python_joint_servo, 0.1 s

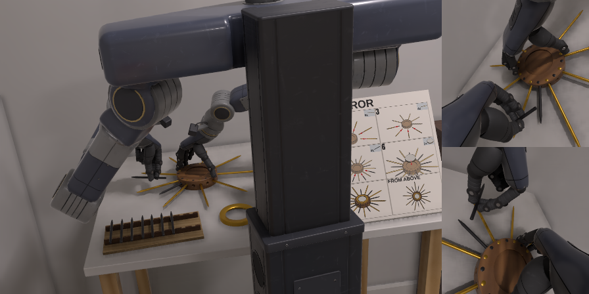R joints 8 73 -105 68 60 -38 35, 537 84 832, -4 1 -100, 75 66 -3, 96, tips 16 -20 119, 21 109 123, 4 108 125, -12 105 122, -28 101 104. L joints 52 42 -68 91 43 -81 -6, 499 210 861, -19 10 -98, -86 47 22, 1, tips 15 -38 124, 24 -54 126, 7 -54 126, -10 -42 56, -22 -41 51. Torso joints 602. Base. Camera -773 248 1479, 90 -17 -40, -22 -97 -9
right.servo_j([0.138, 1.273, -1.828, 1.186, 1.045, -0.665, 0.612])
right.gripper.move(0.096)
right.move_thumb(0.016, -0.020, 0.119)
right.move_index(0.021, 0.109, 0.123)
right.move_middle(0.004, 0.108, 0.125)
right.move_ring(-0.012, 0.105, 0.122)
right.move_little(-0.028, 0.101, 0.104)
left.servo_j([0.901, 0.739, -1.191, 1.586, 0.749, -1.410, -0.101])
left.gripper.move(0.001)
left.move_thumb(0.015, -0.038, 0.124)
left.move_index(0.024, -0.054, 0.126)
left.move_middle(0.007, -0.054, 0.126)
left.move_ring(-0.010, -0.042, 0.056)
left.move_little(-0.022, -0.041, 0.051)
torso.move(0.602)
base.move(0.000, 0.000, 0.000)

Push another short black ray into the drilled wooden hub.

right.servo_j([0.143, 1.267, -1.833, 1.184, 1.041, -0.652, 0.602])
right.move_thumb(0.011, -0.014, 0.120)
right.move_index(0.022, 0.102, 0.125)
right.move_middle(0.005, 0.106, 0.125)
right.move_little(-0.028, 0.101, 0.105)
left.servo_j([0.806, 0.794, -1.159, 1.484, 0.708, -1.395, 0.067])
left.gripper.move(0.000)
left.move_thumb(0.016, -0.051, 0.120)
left.move_index(0.022, -0.048, 0.123)
left.move_middle(0.006, -0.047, 0.122)
left.move_ring(-0.010, -0.042, 0.057)
left.move_little(-0.021, -0.041, 0.051)
torso.move(0.601)
